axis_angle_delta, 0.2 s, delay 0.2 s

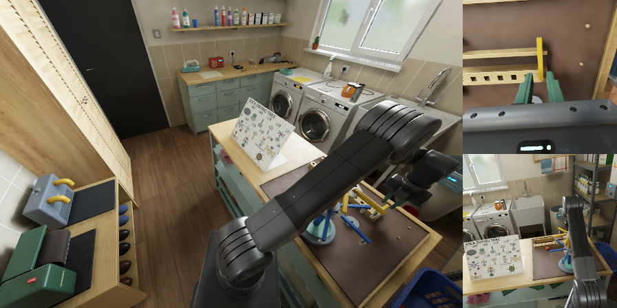R 348 -589 113, 0 0 -100, -79 -61 0, 21. Base. Camera -86 7 712, 73 10 -68, 13 -99 0

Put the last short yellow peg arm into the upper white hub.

position: 0.3 -0.6 -2.8; rotation: -0.21 -0.01 -0.98 2.0
base: 0.0 0.0 0.0
